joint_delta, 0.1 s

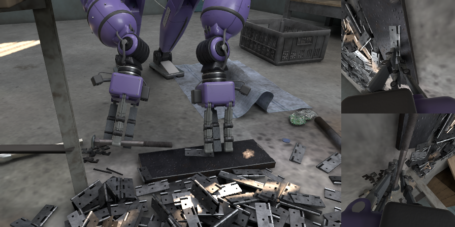R joints 43 15 -6 70 -32 -46 -31, 583 -283 60, 49 -38 -79, 79 -21 58, 15. L joints 88 13 -90 29 29 -24 -21, 685 -44 38, 44 -14 -89, -86 23 -46, 2. Torso joints 23. Camera 1181 -396 452, -81 35 -47, 40 92 0

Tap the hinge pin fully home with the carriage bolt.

R496503501504503504500485 L496478496461533511468503
